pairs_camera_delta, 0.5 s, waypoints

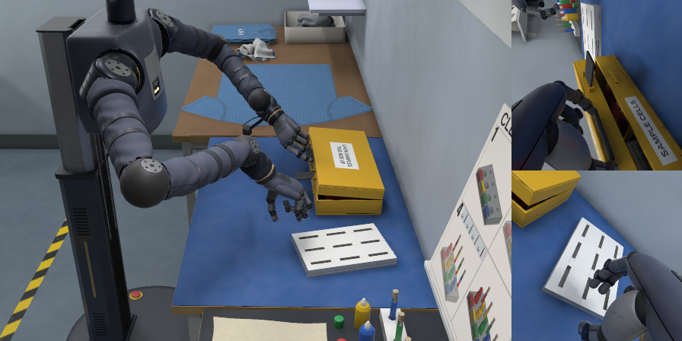R 78 112 1517, 1 88 48, 99 -7 10, 44, tips 15 18 124, 24 76 125, 6 77 125, -10 40 66, -21 39 59. L 159 -52 1843, 80 53 29, 0 -48 87, 44, tips 15 -6 124, 15 -85 125, 6 -45 63, -10 -43 56, -22 -42 51. Base. Camera 946, -1 -88 -48

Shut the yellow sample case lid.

R: position x=+0 y=+0 z=+0 grip=+1 thumb thumb_x=+0 thumb_y=+0 thumb_z=+0 index index_x=+0 index_y=+0 index_z=+0 middle middle_x=+0 middle_y=+0 middle_z=+0 ring ring_x=+0 ring_y=+0 ring_z=+0 little little_x=+0 little_y=+0 little_z=+0 | L: position x=-1 y=+9 z=+5 rotation rx=-0.5 ry=+0.0 rz=+0.0 grip=-15 thumb thumb_x=-1 thumb_y=-22 thumb_z=-2 index index_x=+3 index_y=+21 index_z=-2 middle middle_x=+0 middle_y=+1 middle_z=+1 ring ring_x=+0 ring_y=+0 ring_z=+0 little little_x=+0 little_y=+0 little_z=+0 | base forward=+0 left=+0 turn_left=+0.0
